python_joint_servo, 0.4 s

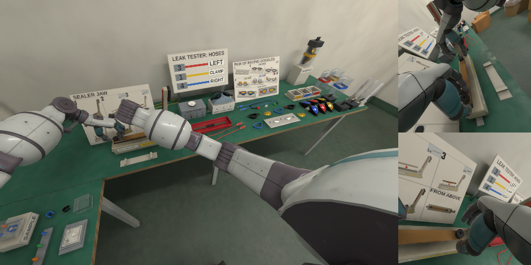R joints 62 14 -43 91 -4 -105 72, 804 -98 130, 4 -7 -100, 75 -65 8, 55, tips 21 19 153, 33 95 155, 9 95 155. L joints 88 26 -72 55 103 -71 -72, 850 108 105, -1 1 -100, 2 100 1, 37, tips 21 -29 153, 33 -87 155, 9 -87 154. Torso joints 491. Base. Camera 177 -40 706, 58 -34 -74, -50 -86 0
right.servo_j([1.086, 0.251, -0.750, 1.587, -0.078, -1.828, 1.256])
right.gripper.move(0.055)
right.move_thumb(0.021, 0.019, 0.153)
right.move_index(0.033, 0.095, 0.155)
right.move_middle(0.009, 0.095, 0.155)
left.servo_j([1.543, 0.450, -1.251, 0.960, 1.802, -1.234, -1.254])
left.gripper.move(0.037)
left.move_thumb(0.021, -0.029, 0.153)
left.move_index(0.033, -0.087, 0.155)
left.move_middle(0.009, -0.087, 0.154)
torso.move(0.491)
base.move(0.000, 0.000, 0.000)

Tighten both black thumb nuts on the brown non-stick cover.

right.servo_j([1.045, 0.323, -0.719, 1.821, 0.044, -1.865, 1.125])
left.servo_j([1.512, 0.545, -1.268, 1.155, 1.668, -1.014, -0.841])
left.gripper.move(0.036)
left.move_index(0.034, -0.085, 0.155)
left.move_middle(0.009, -0.086, 0.154)
